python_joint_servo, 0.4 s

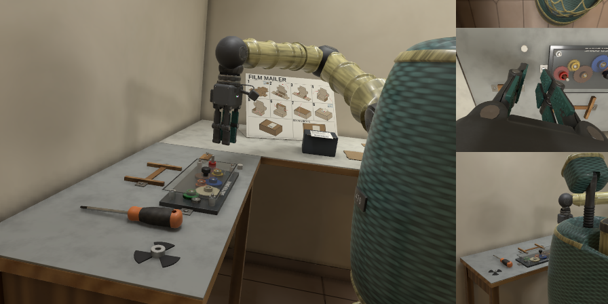R joints 153 73 40 135 -71 -88 76, 485 -347 96, -1 0 -100, 38 92 -1, 27. Torso joints 449. Base. Camera 405 589 293, 7 -97 -25, -99 -9 9
arm.servo_j([2.663, 1.277, 0.695, 2.351, -1.245, -1.532, 1.327])
arm.gripper.move(0.027)
torso.move(0.449)
base.move(0.000, 0.000, 0.000)

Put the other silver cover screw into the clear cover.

arm.servo_j([2.613, 1.319, 0.742, 2.299, -1.275, -1.579, 0.525])
